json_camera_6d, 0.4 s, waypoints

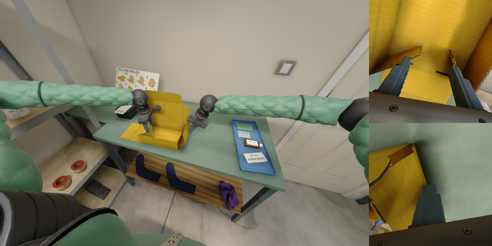R 40 44 732, -38 66 65, 89 45 6, 0. L -219 24 769, 5 73 68, -13 68 -72, 58. Base. Head 17 41. Camera 1446, 0 -75 -67
{"right": {"position": [0.040, 0.044, 0.732], "rotation": [0.247, -0.600, 0.761, 0.893, 0.445, 0.062], "gripper": 0.000}, "left": {"position": [-0.219, 0.024, 0.769], "rotation": [0.990, 0.050, -0.134, -0.132, 0.681, -0.720], "gripper": 0.058}, "base": [0.000, 0.000, 0.000], "head": [0.299, 0.721]}

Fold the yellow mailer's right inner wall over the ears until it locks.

{"right": {"position": [0.035, 0.057, 0.719], "rotation": [0.247, -0.640, 0.727, 0.897, 0.435, 0.079], "gripper": 0.000}, "left": {"position": [-0.220, 0.030, 0.774], "rotation": [0.989, 0.055, -0.134, -0.136, 0.676, -0.724], "gripper": 0.059}, "base": [0.000, 0.000, 0.000], "head": [0.300, 0.721]}
